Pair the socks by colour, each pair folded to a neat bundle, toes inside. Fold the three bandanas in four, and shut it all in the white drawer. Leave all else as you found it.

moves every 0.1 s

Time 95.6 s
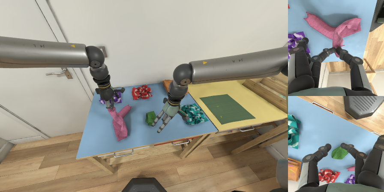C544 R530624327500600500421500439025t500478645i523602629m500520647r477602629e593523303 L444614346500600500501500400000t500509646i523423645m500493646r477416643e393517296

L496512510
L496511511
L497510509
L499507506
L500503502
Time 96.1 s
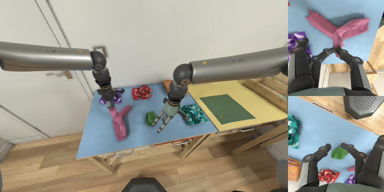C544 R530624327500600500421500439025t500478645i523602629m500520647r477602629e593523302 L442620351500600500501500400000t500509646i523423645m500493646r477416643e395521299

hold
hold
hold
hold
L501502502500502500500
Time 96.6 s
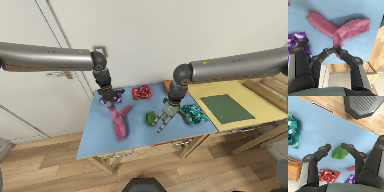C544 R530624327500600500421500439025t500478645i523602629m500520647r477602629e593523303 L442620352500600501501501400000t500509646i523423645m500493646r477416643e395521299

L502505505500505500500
L504508508500507500500
L505510509500509500500
L506511510500510500500
L506511510500510500500
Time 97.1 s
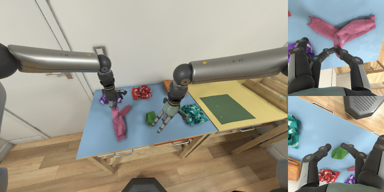C544 R530624327500600500421500439025t500478645i523602629m500520647r477602629e593523303 L444626357500600500485500401000t500509646i523423645m500493646r477416643e399524303

L507511510500510500500e512512510
L507512510500510499500e510517511
L507512510500509499500e511514510
L506512510501509500500e514510509
L507511509501509500500
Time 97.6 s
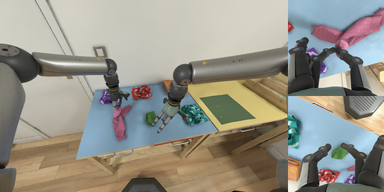C544 R530624327500600500421500439025t500478645i523602629m500520647r477602629e593523302 L448633363500600500467500406000t500509646i523423645m500493646r477416643e406530307

L508510509501508500500
L508511509500508500500
L507512509500509500500
L508512509501509500500
L508512509501508500500
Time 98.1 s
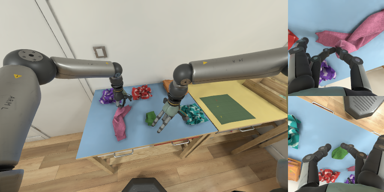C544 R530624327500600500421500439025t500478645i523602629m500520647r477602629e593523302 L452639368500600500452500412000t500509646i523423645m500493646r477416643e413534311

L507512508500508500500e514517507
L507513508500509500500e514519507
L506513508501508500500
L507512508501508500500
L506513507500508500500
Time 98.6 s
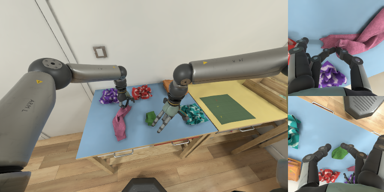C544 R530624327500600500421500439025t500478645i523602629m500520647r477602629e593523302 L456647374500600500439500421000t500509646i523423645m500493646r477416643e420541314

L507513507500507499500e514520505
L505510505501506499500
L502508503501504500500
L501503501
L500500499500501500500
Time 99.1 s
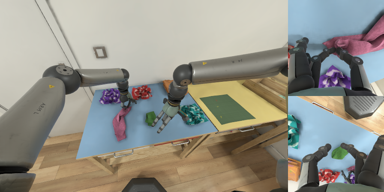C544 R530624327500600500421500439025t500478645i523602629m500520647r477602629e593524302 L458652376500600500433500426000t500509646i523423645m500493646r477416643e425547316

hold
hold
L497493495500501500500
L493486490500502500500
L490479485500503500500
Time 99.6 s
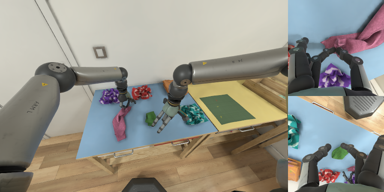C544 R530624327500600500421500439025t500478645i523602629m500520647r477602629e593524302 L456648373500600500431500428000t500509646i523423645m500493646r477416643e421545315

L488474482500504500500
L488470480500505500500
L489470479500505501500
L492471481500505501500e486478490
L494471481499506500500e488478489
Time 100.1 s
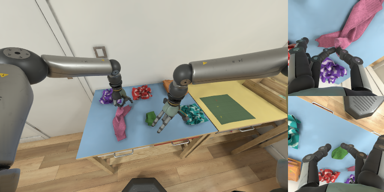C544 R530624327500600500421500439025t500478645i523602629m500520647r477602629e593523303 L451632363500600500424500435000t500509646i523423645m500493646r477416643e409532310

L496470480499508500500e489479489
L497470480500511500500
L498470479500513500500
L499470479499513500500
L500469480499513500500
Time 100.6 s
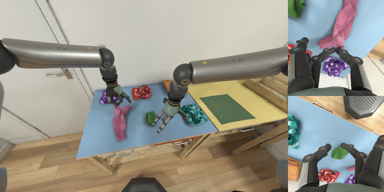C544 R530624327500600500421500439025t500478645i523602629m500520647r477602629e593523303 L450616353500600500412500453000t500509646i523423645m500493646r477416643e401520302

L501469479500514501500
L501470479500514501500e496480487
L501470479499513500500e497480486
L501471480499513500500e496482486
L500472480499514500500e499479484
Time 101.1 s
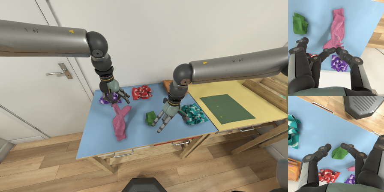C544 R530624327500600500421500439025t500478645i523602629m500520647r477602629e593524303 L451599342500600500403500478000t500509646i523423645m500493646r477416643e397509294

L500472480499515500500e501475481
L500471480500517500500e500477481
L500472480500518500500e498482483
L500471480500518500500
L499472480499518500500
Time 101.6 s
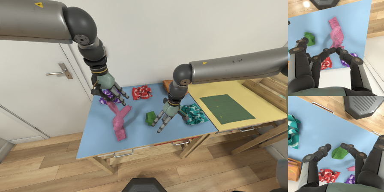C544 R530624327500600500421500439025t500478645i523602629m500520647r477602629e593524303 L451584332500600501401500511000t500509646i523423645m500493646r477416643e395498283

L499475481499518500500
L500478484500519500500
L500483487500519501500
L500490490499519501500
L500496493499518500500e502495495
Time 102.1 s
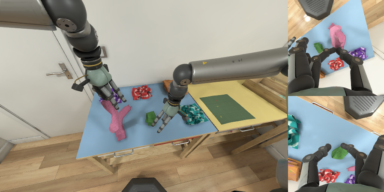C544 R530624327500600500421500439025t500478645i523602629m500520647r477602629e593524303 L451575325500600500411500545000t500509646i523423645m500493646r477416643e394493276

L499499495500518500500e501496495
L499499496500517500500e501498497
L500499497500510500500e501499500
hold
L500500499500501500500
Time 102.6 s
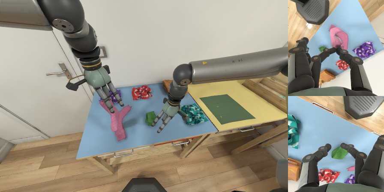C544 R530624327500600500421500439025t500478645i523602629m500520647r477602629e593524303 L451575324500600500422500562000t500509646i523423645m500493646r477416643e394491274

hold
hold
hold
hold
L500499497500508500500
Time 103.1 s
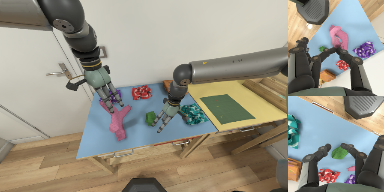C544 R530624327500600500421500439025t500478645i523602629m500520647r477602629e593524303 L451575324500600500423500564000t500509646i523423645m500493646r477416643e394492274

L500499496500516500500
L499499497500518500500
L499499497500518500500
L500500497500518500500
L500500497500518500500e502497497
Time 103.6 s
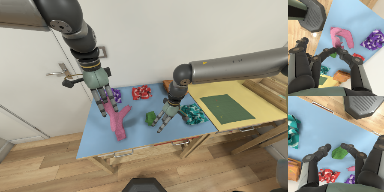C544 R530624327500600500421500439025t500478645i523602629m500520647r477602629e593524303 L451575322500600500449500586000t500509646i523423645m500493646r477416643e394491273

L500499497500518500500
L500499497500519500500
L500500497500519500500
L499499497500518500500
L499499497500518500500
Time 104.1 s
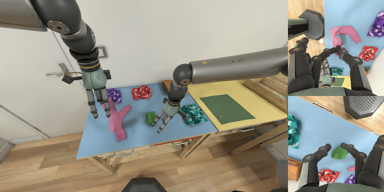C544 R530624327500600500421500439025t500478645i523602629m500520647r477602629e593524303 L450575321500600500483500599000t500508646i523423645m500495646r477416643e394490271

L500499497500518500500e503497497
L500499497500518500500
L501499497500518500500
L500500498500519500500
L500500498500518500500e497505506
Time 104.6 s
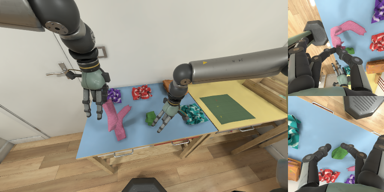C544 R530624327500600500421500439025t500478645i523602629m500520647r477602629e593524303 L450575321499600500519500598000t500507645i523423645m500495646r477416643e395488269

L500500497500518500500
L500500497499518499500
L500500497500519500500
L501500497500519500500
L501500497500518500500
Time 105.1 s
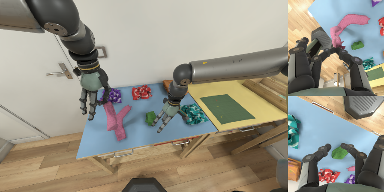C544 R530624327500600500421500439025t500478645i523602629m500520647r477602629e593524303 L451575320500600500552500586000t500507645i523423645m500495646r477416643e394489270

L500500498500518500500
L500501498500518500500
L500501498500518500500
L500501498500519500500e497506506
L500501497500519500500
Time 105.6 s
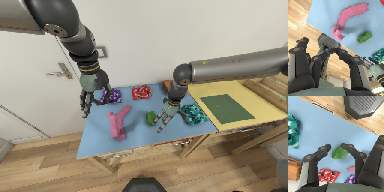C544 R530624327500600500421500439025t500478645i523602629m500520647r477602629e593523303 L451576319500600500579500562000t500506645i523423645m500495646r477416643e393490270

L500501498500518499500
L500501498500518500500
L500501497500518500500
L501501497500517500500
L501501498500514500500
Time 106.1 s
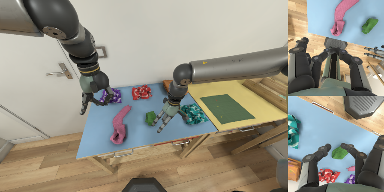C544 R530624327500600500421500439025t500478645i523602629m500520647r477602629e593523303 L451577318500600500595500532000t500506645i523423645m500495646r477416643e393490270

L500501499500510500500t500492496i500505502m500512494r500498499
L500500499500506500500t500498499i500504501m500503499
Lt500499499i500497498m500503499r500493496
Lt500499498i500490495r500492494
Li500488494m500503498r500492494
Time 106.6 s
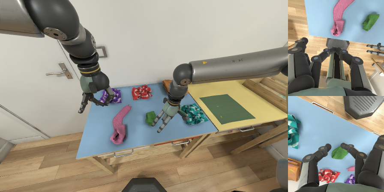C544 R530624327500600500421500439025t500478645i523602629m500520647r477602629e593523303 L451577318500600500597500525000t500508645i523419643m500494646r477412641e393490270

L500500499500499500500i500491496r500496497
L500503500500496500500t500508501i500491495m500492501r500495497
L500506500500491500500t500527502i500489493m500473503r500491493
L500509501500486500500t500535501i500487491m500461501r500485488e501503506
L500513502500483500500t500533499i500489491m500468499
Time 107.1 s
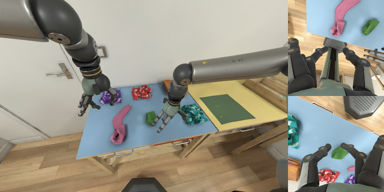C544 R530624327500600500421500439025t500478645i523602629m500520647r477602629e593524303 L451581319500600499591500541050t500533647i523402633m500465648r477405635e393491272

L501514502501482500500i500493494
L501513502501481500500r500493494
L501513502500481500500i500496496r500496496
L501514502500481500500t500502500
L501514502501481500500t500499500m500501500r500499499
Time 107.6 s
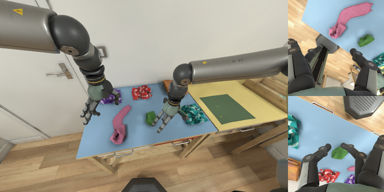C544 R530624327500600500421500439025t500478645i523602629m500520647r477602629e593524303 L451589321500600500571500571077t500548645i523400632m500453646r477398629e392495277

L500513502500482500500t500499500m500501500
L500513502500482500500
L500513502501482500500e501506508
L501513501501481500500e501506508
L501513502500481500500e501508509
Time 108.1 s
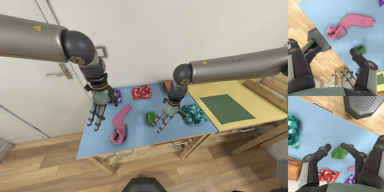C544 R530624327500600500421500439025t500478645i523602629m500520647r477602629e593524303 L452597323500600500542500591076t500548645i523400632m500454646r477397629e392500282

L501514502500481500500e501509510
L500514502500481500500
L500513502500482500500
L500512502501482500500
L501512502501481500500
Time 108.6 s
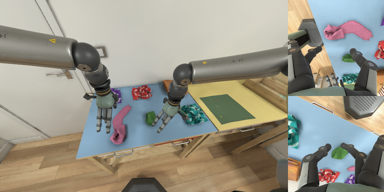C544 R530624327500600500421500439025t500478645i523602629m500520647r477602629e593524303 L452604325500600500506500600076t500548645i523400632m500454646r477397629e392505287

L501512502500481500500
L500513502500482500500
L500513502501481500500
L500513502501481500500e502507507
L500512502500482500500
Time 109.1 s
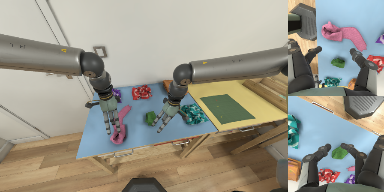C544 R530624327500600500421500439025t500478645i523602629m500520647r477602629e593524303 L452612326500600500471500596076t500548645i523400632m500454646r477397629e393509291

L501511502500482500500
L501511502500481500500
L500511502500481500500
L500511502501482499500
L500511502501481499500
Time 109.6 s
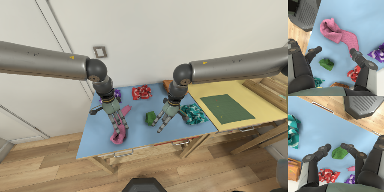C544 R530624327500600500421500439025t500478645i523602629m500520647r477602629e593524303 L452619328500600500439500579076t500548645i523400632m500454646r477397629e392515294

L500511502500481500500
L500511502500481500500e503507506
L501511502500482500500
L501511502500482500500
L500511502500481500500
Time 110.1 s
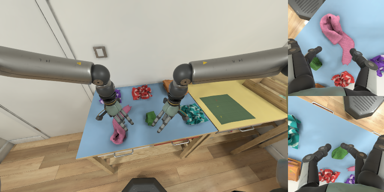C544 R530624327500600500421500439025t500478645i523602629m500520647r477602629e593524303 L452625330500600500414500552076t500548645i523400632m500454646r477397629e393520298

L500511502500481500500
L500512502500482500500
L500513502501482500500
L500513502501481500500
L501513501500481500500e503510506
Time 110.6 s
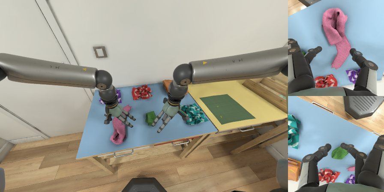C544 R530624327500600500421500439025t500478645i523602629m500520647r477602629e593524303 L452633331500600500402500517076t500548645i523400632m500454646r477397629e393526301

L501515501500481500500e504510506
L501516501500482500500
L500517500500482500500
L500514500501486500500
L500510500501490500500
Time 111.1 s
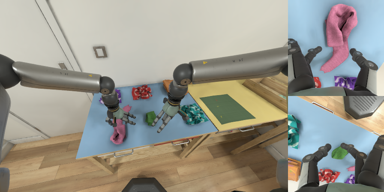C544 R530623327500600500421500439025t500478645i523602629m500520647r477602629e593523302 L452641332500600500401500486076t500548645i523400632m500454646r477397629e394532303

L500505500500494500500
hold
hold
hold
L501499498500496500500t500498500i500497497m500504500
L501499498500492500500t500494500m500507500
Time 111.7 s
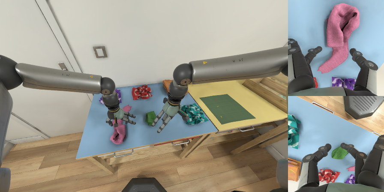C544 R530623327500600500421500439025t500478645i523602629m500520647r477602629e593523303 L452642332500600500402500480075t500547645i523400632m500455646r477397629e395533304

L502499498500488500500t500491500m500510500
L502500498500484500500t500490500m500511500
L502500498500482500500t500489500m500511500
L502500499501481500500t500490500m500505500e500501501
L502500499501482500500t500495500m500504500
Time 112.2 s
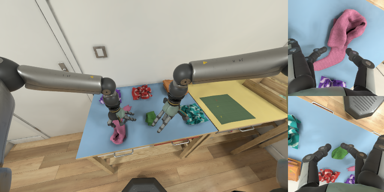C544 R530624327500600500421500439025t500478645i523602629m500520647r477602629e593523303 L453643332500600500412500452048t500535645i523401632m500469647r477397629e394535304

L502500498500482500500t500499500m500501500
L502500498500482500500t500496499i500497498m500508499r500502502
L501500498500482500500t500499500i500496497m500501500r500501500
L501501498500482500500t500496499i500497497m500505499r500501501
L501501499500483500500t500499500m500498500r500499499
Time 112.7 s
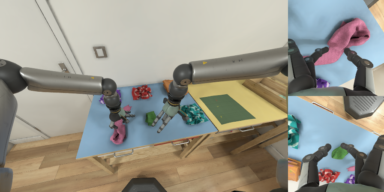C544 R530624327500600500421500439025t500478645i523602629m500520647r477602629e593524303 L454643331500600500434500425040t500531645i523399630m500473646r477399631e394538305

L501501499500483500500i500498498
L500501499500482500500r500498498e501503501
L500502499500482500500
L500502499501482500500
L500504499501482500500
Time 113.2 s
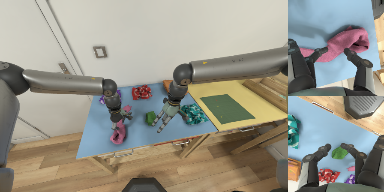C544 R530624327500600500421500439025t500478645i523602629m500520647r477602629e593523303 L454644331500600500464500407041t500530644i523399631m500471646r477399631e394540305

L501505499500482499500r500497497
L500507499500482500500
L500508499500484500500
L500510499500489500500e501507502
L500511499e504505503
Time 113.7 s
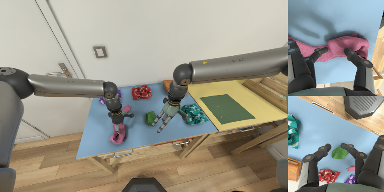C544 R530624327500600500421500439025t500478645i523602629m500520647r477602629e593523303 L455649331500600500493500400041t500530645i523399631m500471646r477399631e394544306

L500510499
L500508499
L500505499
hold
hold
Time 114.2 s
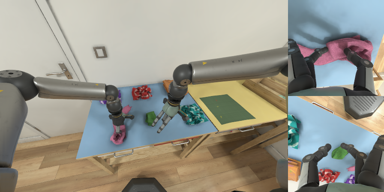C544 R530624327500600500421500439025t500478645i523602629m500520647r477602629e593524303 L454653331500600500493500400041t500530645i523399631m500471646r477399631e394547306

hold
Lt500497500i500498498m500502500r500498498
Lt500496500m500504500
hold
Lt500496500m500504500
Lt500496501m500504501
Lt500496501m500504501
